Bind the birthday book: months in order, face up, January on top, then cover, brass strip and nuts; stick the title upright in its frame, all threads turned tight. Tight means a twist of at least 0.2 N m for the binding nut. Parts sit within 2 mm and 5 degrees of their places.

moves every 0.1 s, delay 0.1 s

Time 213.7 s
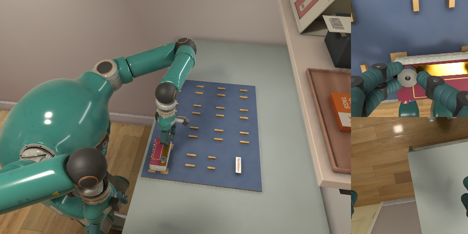C545 R457674328501600500529500596126t500425646i512574647m488574647e385633315 L490722434500600499459499409016t500517645i512484646m488484647e509667507

L499500500500557500500e501505498
L499500501500557500500
L499500501500557500500
L500500501500556500500
L500500501500556500500e501507500
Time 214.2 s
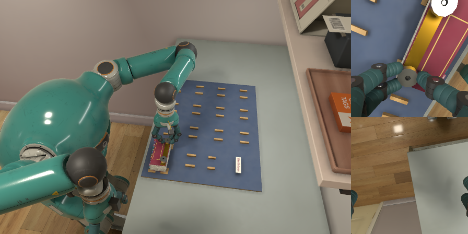C545 R457674328501600500529500596126t500425646i512574647m488574647e385633315 L490722434500600499400500492016t500517645i512484646m488484647e510671506

L500500501500556500500
L500500501500557500500
L501500501500557500500e501507501
L501500501500556500500
L501500501501556500500e501505500
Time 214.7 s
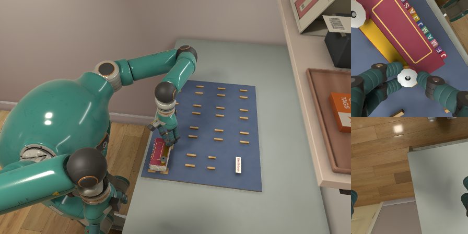C545 R457674328501600500528500596126t500425646i512574647m488574647e385633315 L490722435500600499444501583016t500517645i512484646m488484647e510675506

L501500501501555500500
L501500500500546500500
L501500500500533500500
L500500500500518500500
hold
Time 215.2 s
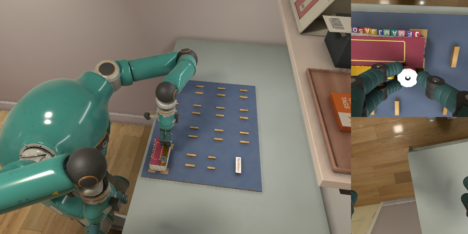C545 R457674328501600500529500596126t500425646i512574647m488574647e385633315 L490722435500600499521501598016t500517645i512484646m488484647e511679506

hold
L500499500500500500500t500488496i500510497m500510497
L500499500500499500500t500496499i500503499m500503499
L500499500500489500500t500501500i500499500m500499500
L500499500500476500500t500502500i500498500m500498500
L500499500500462500500t500503500i500497500m500497500e499492502
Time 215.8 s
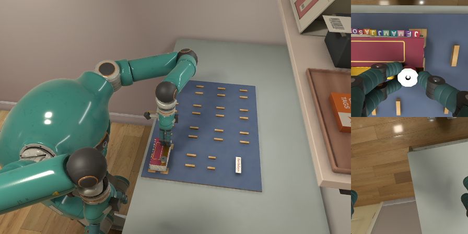C545 R457674328501600500529500596126t500425646i512574647m488574647e385633315 L490722435500600499521501598017t500518645i512483647m488483647e511679506

L499500499500450500500t500503500i500496500m500497500
L499500499500445500500
L499500499500445500500m500498500e499491501
L499500500500445500500t500501500
L499500499500444500500
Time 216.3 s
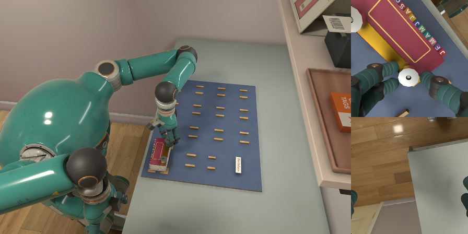C545 R457674328501600500528500596126t500425646i512574647m488574647e385633315 L490721435500600499434501575026t500522646i512479647m488479647e510675506

L500500499500444500500t500501500
L501500499500444500500e499492501
L501500499500444500500
L500499499500444500500
L500500500500444500500e498491502
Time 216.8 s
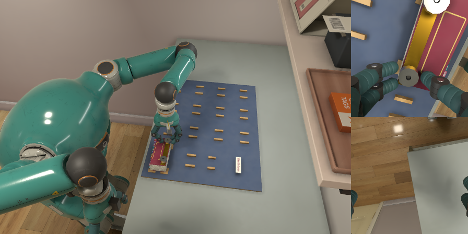C545 R457673328501600500528500596126t500425646i512574647m488574647e385633315 L490721434500600499402500481027t500523646i512478647m488478647e510671506

L501500499500443500500
L501500499500444500500
L501500500500445500500
L501500500500445500500e498492502
L501500500500444499500
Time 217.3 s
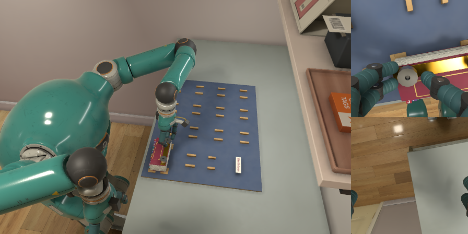C545 R457674328501600500528500596126t500425646i512574647m488574647e385633315 L490721434500600500469500405027t500523646i512478647m488478647e509667507

L501500501500444499500
L500500501500444500500e497491502
L501499501500444500500
L501499501500444500500
L500500501499444500500
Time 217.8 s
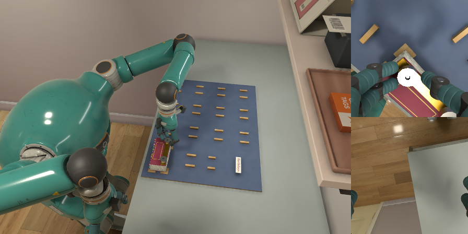C545 R457674328501600500529500596126t500425646i512574647m488574647e385633315 L491721435500600500566500425027t500523646i512478647m488478647e508663507

L500501501500444500500e497491501
L500500501500444500500
L500499500500445500500
L499500501500445500500
L499500501500446500500
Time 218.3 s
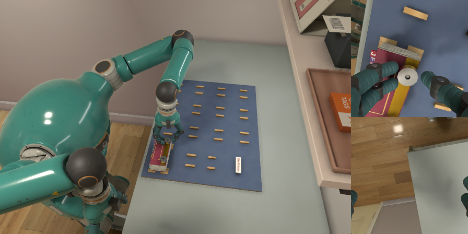C545 R457674328501600500529500596126t500425646i512574647m488574647e385633315 L491721435500600499598500520027t500523646i512478647m488478647e506659508

L499500501500455500500e497492501
L500500500500467500500
L500500500500483500500
hold
hold
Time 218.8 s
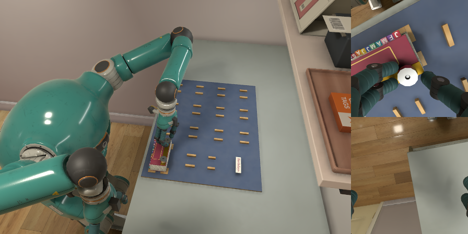C545 R457674328501600500528500596126t500425646i512574647m488574647e385633315 L490721435500600500562500578027t500523646i512478647m488478647e505656509

L500501500t500495500i500505500m500505500
Li500506500m500506500
L500501500t500495500m500506500
Lt500495500i500506500m500501500
Lt500495498i500504498m500505498
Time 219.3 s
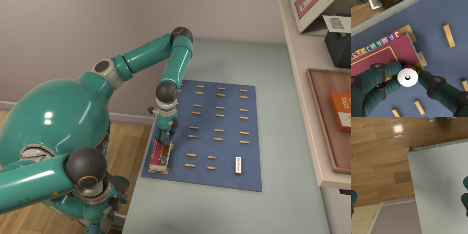C545 R457674328501600500529500596126t500425646i512574647m488574647e385633315 L490722435500600499561500579019t500519646i512482647m488482647e505656509

L500500500500501500500t500486494i500511495m500512495
L500501500500511500500t500478489i500518492m500519492
L500500500500523500500t500476487i500520491m500521491
L500500500500537500500t500476488m500520492
L501500499500549500500e502505500
